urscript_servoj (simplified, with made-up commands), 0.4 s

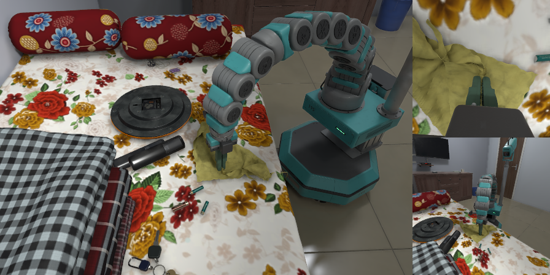R joints -27 16 13 12 -17 27 -73, 687 103 17, 0 0 -100, 99 -12 -1, 2. Torso joints 211. Camera 1035 641 771, -34 -62 -70, -87 49 -1
servoj([-0.4722, 0.2758, 0.2259, 0.2090, -0.2990, 0.4780, -1.2777])
rq_move(248)
set_torso([0.211])

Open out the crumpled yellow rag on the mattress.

servoj([-0.4636, 0.2654, 0.2239, 0.2182, -0.3082, 0.4769, -1.2973])
rq_move(255)
